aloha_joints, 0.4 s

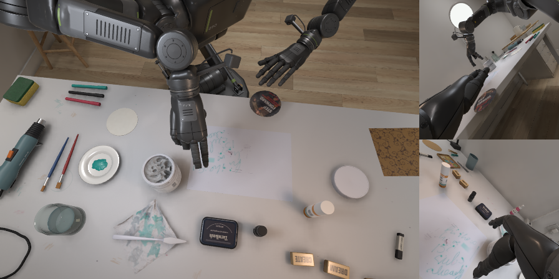R joints 13 127 20 126 -92 69 -97, 489 -342 884, 2 -1 -100, 86 -51 2, 96, tips 15 -12 123, 24 106 124, 6 106 125, -10 40 66, -21 39 59. L joints 132 49 -128 131 -142 -8 -133, 407 4 769, 6 -54 -84, -9 83 -55, 27, tips 56 -104 75, 27 -144 97, 4 -149 108, -18 -145 97, -40 -123 85. Torso joints 81. Camera 689 -434 1381, -35 21 -91, 59 80 -4
[2.308, 0.862, -2.237, 2.287, -2.486, -0.136, -2.316, 0.28, 0.056, -0.104, 0.075, 0.027, -0.144, 0.097, 0.004, -0.149, 0.108, -0.018, -0.145, 0.097, -0.040, -0.123, 0.085, 0.235, 2.214, 0.354, 2.191, -1.611, 1.198, -1.700, 1.00, 0.015, -0.012, 0.123, 0.024, 0.106, 0.124, 0.006, 0.106, 0.125, -0.010, 0.040, 0.066, -0.021, 0.039, 0.059, 0.081]

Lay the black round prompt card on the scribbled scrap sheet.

[2.148, 0.933, -2.085, 2.310, -2.479, -0.145, -2.389, 0.29, 0.056, -0.104, 0.075, 0.027, -0.143, 0.096, 0.004, -0.153, 0.102, -0.017, -0.145, 0.097, -0.040, -0.123, 0.084, 0.233, 2.215, 0.354, 2.191, -1.612, 1.197, -1.698, 1.00, 0.015, -0.012, 0.123, 0.023, 0.105, 0.125, 0.007, 0.106, 0.125, -0.010, 0.040, 0.065, -0.021, 0.040, 0.059, 0.081]
